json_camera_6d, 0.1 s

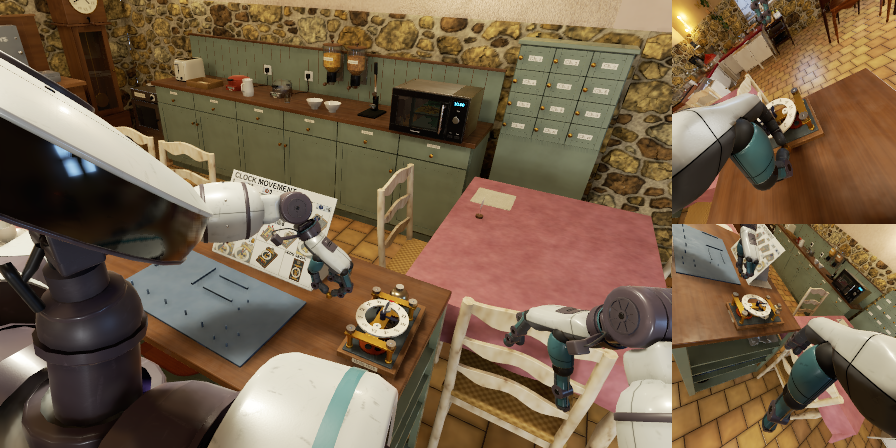R 364 260 743, -3 87 50, -21 -49 84, 119, tips 21 -14 152, 30 130 154, 6 130 155. L -14 184 1083, -5 86 50, -94 -20 26, 0, tips 24 -43 134, 27 -70 136, 9 -56 79. Base. Camera 837, 3 -86 -50
{"right": {"position": [0.364, 0.260, 0.743], "rotation": [-0.977, 0.079, -0.197, -0.210, -0.493, 0.844], "gripper": 0.119, "thumb": [0.021, -0.014, 0.152], "index": [0.030, 0.130, 0.154], "middle": [0.006, 0.130, 0.155]}, "left": {"position": [-0.014, 0.184, 1.083], "rotation": [-0.325, 0.463, -0.825, -0.944, -0.201, 0.260], "gripper": 0.000, "thumb": [0.024, -0.043, 0.134], "index": [0.027, -0.070, 0.136], "middle": [0.009, -0.056, 0.079]}, "base": [0.000, 0.000, 0.000]}

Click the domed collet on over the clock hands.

{"right": {"position": [0.364, 0.260, 0.743], "rotation": [-0.977, 0.078, -0.198, -0.210, -0.494, 0.844], "gripper": 0.119, "thumb": [0.021, -0.014, 0.152], "index": [0.030, 0.130, 0.154], "middle": [0.006, 0.130, 0.155]}, "left": {"position": [0.038, 0.190, 1.075], "rotation": [-0.325, 0.468, -0.822, -0.945, -0.199, 0.261], "gripper": 0.000, "thumb": [0.025, -0.049, 0.130], "index": [0.028, -0.065, 0.133], "middle": [0.009, -0.055, 0.080]}, "base": [0.000, 0.000, 0.000]}
